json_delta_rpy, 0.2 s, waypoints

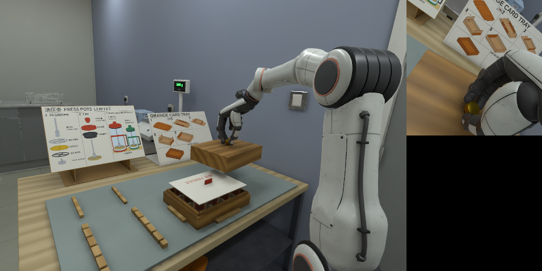R 573 -276 1059, 1 0 -100, 100 -8 1, 16, tips 22 49 175, 33 86 177, 8 87 176, -15 60 80, -31 59 72. Base. Camera 4 405 1278, 71 -66 -23, -67 -74 6

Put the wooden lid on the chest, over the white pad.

{"arm": {"position": {"x": -37.8, "y": 88.0, "z": 1.1}, "rotation": {"roll": 0.1, "pitch": 0.4, "yaw": -2.1}, "grip": 0.01, "thumb": {"thumb_x": 3.1, "thumb_y": 31.7, "thumb_z": -13.1}, "index": {"index_x": -2.6, "index_y": -17.0, "index_z": -6.3}, "middle": {"middle_x": -0.4, "middle_y": -15.2, "middle_z": -6.8}, "ring": {"ring_x": -0.3, "ring_y": -0.2, "ring_z": 0.1}, "little": {"little_x": 0.7, "little_y": -0.1, "little_z": -0.1}}, "base": {"forward": 0.1, "left": -0.6, "turn_left": 0.0}}
